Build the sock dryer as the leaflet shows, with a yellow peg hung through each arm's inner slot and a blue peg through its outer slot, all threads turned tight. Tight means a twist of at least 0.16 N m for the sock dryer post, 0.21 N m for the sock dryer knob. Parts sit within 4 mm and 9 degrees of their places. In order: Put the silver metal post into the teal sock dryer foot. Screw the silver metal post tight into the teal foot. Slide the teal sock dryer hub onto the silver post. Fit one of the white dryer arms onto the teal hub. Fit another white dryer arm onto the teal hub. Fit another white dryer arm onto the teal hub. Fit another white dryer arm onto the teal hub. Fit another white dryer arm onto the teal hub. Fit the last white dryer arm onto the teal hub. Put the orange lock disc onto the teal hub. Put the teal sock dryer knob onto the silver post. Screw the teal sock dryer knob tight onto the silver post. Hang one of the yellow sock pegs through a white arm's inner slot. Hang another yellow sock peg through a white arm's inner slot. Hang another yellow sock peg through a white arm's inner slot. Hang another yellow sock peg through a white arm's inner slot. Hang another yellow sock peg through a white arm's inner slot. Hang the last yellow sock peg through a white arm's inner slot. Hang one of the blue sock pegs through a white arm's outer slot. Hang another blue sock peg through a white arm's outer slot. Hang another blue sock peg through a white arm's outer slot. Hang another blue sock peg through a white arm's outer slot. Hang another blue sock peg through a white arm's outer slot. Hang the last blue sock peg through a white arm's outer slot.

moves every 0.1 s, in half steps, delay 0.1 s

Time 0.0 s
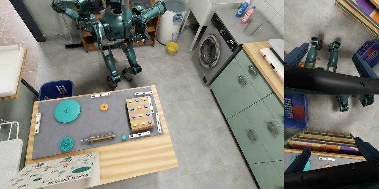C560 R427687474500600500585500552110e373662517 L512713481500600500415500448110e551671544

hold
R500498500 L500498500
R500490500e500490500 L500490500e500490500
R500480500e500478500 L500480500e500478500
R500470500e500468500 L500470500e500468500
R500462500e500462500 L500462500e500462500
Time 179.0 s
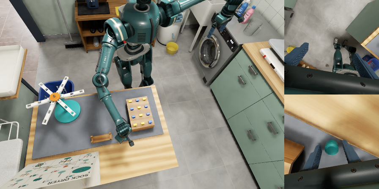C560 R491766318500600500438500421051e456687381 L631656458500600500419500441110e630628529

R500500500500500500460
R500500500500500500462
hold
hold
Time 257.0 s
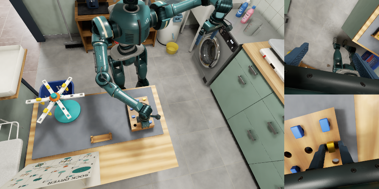C560 R522751339500600500521500402028e461686382 L609656440500600500412500452110e618628510

hold
hold
hold
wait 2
R500472500
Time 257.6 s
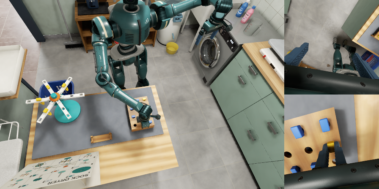C560 R522751339500600500521500402014e461686382 L609656440500600500412500452110e618628510

R500440500
R496416500
R486406503500502500500
R463406504500510500500
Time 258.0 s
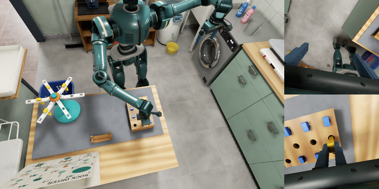C560 R521737339500600500521500402014e459681380 L609656440500600500412500452110e618628510

R437414504500516500500
R410424506500522500500
R389432508502528499500
R379440510503530501500
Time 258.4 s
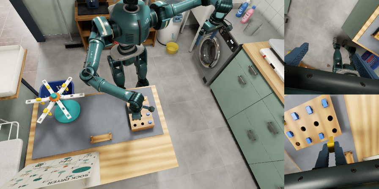C560 R506719340501600499507499400014e444673379 L609656440500600500412500452110e618628510

R376446509503532501500
R376450509501532502500
R375452510501532502500
R375456510502532499500
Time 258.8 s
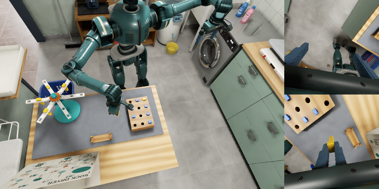C560 R478706342500600499483499402014e421669384 L609656440500600500412500452110e618628510

R376460509502532499500
R376462509503532501500
R376466509501532502500
R376470509500530500500
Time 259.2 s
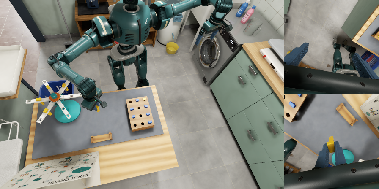C560 R451697344500600500459500409014e402666394 L609656440500600500412500452110e618628510

R376474509500530500500
R376480509500532500500
R380488508501532502500
R388498506501528502500
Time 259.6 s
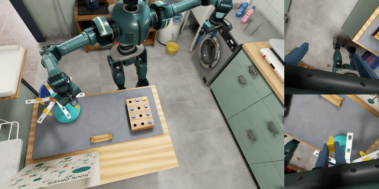C560 R423692346501600500438500421014e389664406 L609656440500600500412500452110e618628510

R402508507500524500500
R429518505500518500500
R456522503500512500500
R479514502
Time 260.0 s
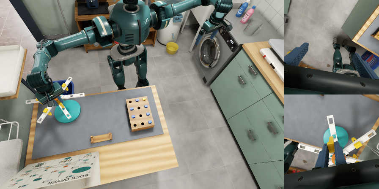C560 R404695347501600500426501433014e383663415 L609656440500600500412500452110e618628510

R494506500501502502500
hold
R502500499
hold
